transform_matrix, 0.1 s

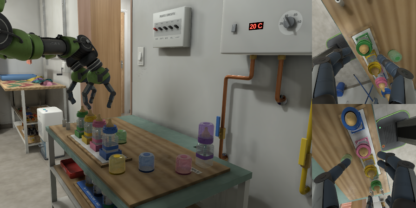R 398 -101 209, -2 0 -100, -97 24 1, 63, tips 0 -41 145, 12 39 147, -12 39 147. L 399 100 197, 0 0 -100, 86 -50 0, 62, tips 0 40 145, 12 -39 147, -12 -39 147. Base. Camera 11 -1039 400, 57 80 -18, 81 -58 2
right matrix: -0.236 -0.972 -0.016 0.398 -0.972 0.237 -0.005 -0.101 0.008 0.014 -1.000 0.209; gripper: 0.063; thumb: 0.000 -0.041 0.145; index: 0.012 0.039 0.147; middle: -0.012 0.039 0.147
left matrix: 0.503 0.864 0.003 0.399 0.864 -0.503 0.002 0.100 0.003 0.002 -1.000 0.197; gripper: 0.062; thumb: 0.000 0.040 0.145; index: 0.012 -0.039 0.147; middle: -0.012 -0.039 0.147
base: 0.000 0.000 0.000

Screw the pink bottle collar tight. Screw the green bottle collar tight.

right matrix: 0.124 -0.992 0.005 0.399 -0.992 -0.124 0.002 -0.100 -0.001 -0.005 -1.000 0.200; index: 0.012 0.038 0.147; middle: -0.012 0.040 0.147
